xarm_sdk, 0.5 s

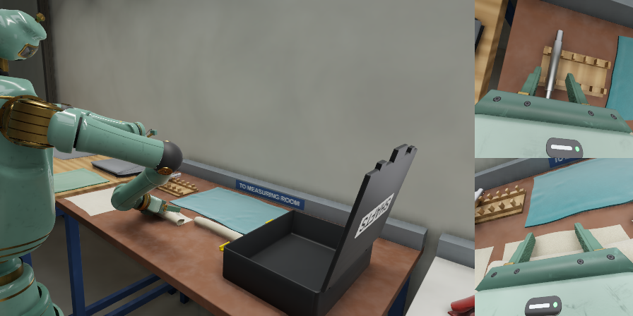R 528 -132 20, 91 0 -42, 0 -100 0, 78. L 668 130 100, 57 1 -82, 0 -100 -1, 48. Base. Camera -206 -1066 509, 75 62 -24, 65 -76 4
right.set_servo_cartesian([528.3, -132.3, 19.8, -179.4, -65.4, -0.7])
right.set_gripper_position(603)
left.set_servo_cartesian([667.9, 129.6, 99.7, -179.2, -34.7, -0.5])
left.set_gripper_position(374)
base.move(0.0, 0.0, 0.0)

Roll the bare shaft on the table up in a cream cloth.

right.set_servo_cartesian([534.6, -132.9, 17.0, -180.3, -65.3, 0.2])
right.set_gripper_position(604)
left.set_servo_cartesian([668.7, 129.6, 99.3, -179.2, -34.6, -0.5])
base.move(0.0, 0.1, 0.0)
